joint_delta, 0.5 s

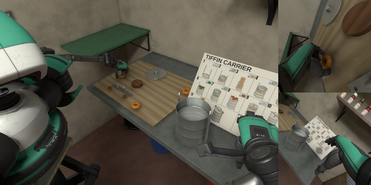R joints 84 7 -37 48 88 -75 -50, 651 38 278, 8 38 -92, 20 90 39, 96, tips 15 -12 123, 21 106 124, 4 106 125, -13 107 122, -28 104 102. L joints 102 137 -114 103 39 -44 30, 120 753 30, -31 29 -91, -69 -73 0, 33, tips 15 -13 124, 15 -78 125, 7 -43 72, -10 -40 64, -21 -39 58. Torso joints 236. Base. Camera 483 -313 706, -19 78 -60, 98 16 -10

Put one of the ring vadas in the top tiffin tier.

R503499500499500499501500t500500500i500500500r500500500 L459507617598555388497485t501492499i501508499m500500495r500500495l501500496 T499 B500500500
